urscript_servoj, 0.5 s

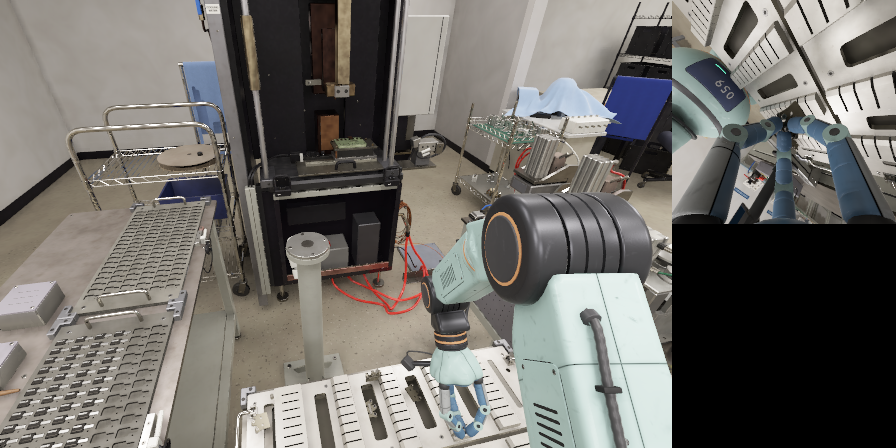R joints 12 36 104 -6 70 55, 312 -100 899, -62 0 -79, 35 -89 -28, 7, tips 0 -11 147, 10 8 145, -9 6 146. Torso joints 279. Base. Camera 60 193 1550, 82 -16 -54, -19 -98 0
servoj([0.2036, 0.6297, 1.8196, -0.1047, 1.2151, 0.9608])
rq_move(242)
set_thumb([0.000, -0.011, 0.147])
set_index([0.010, 0.008, 0.145])
set_middle([-0.009, 0.006, 0.146])
set_torso([0.279])
set_base([0.000, 0.000, 0.0000])

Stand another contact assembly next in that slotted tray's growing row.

servoj([0.4806, 0.5555, 2.0208, -0.2614, 1.0134, 0.7796])
rq_move(255)
set_thumb([0.000, -0.006, 0.144])
set_index([0.004, 0.004, 0.142])
set_middle([-0.003, 0.002, 0.143])
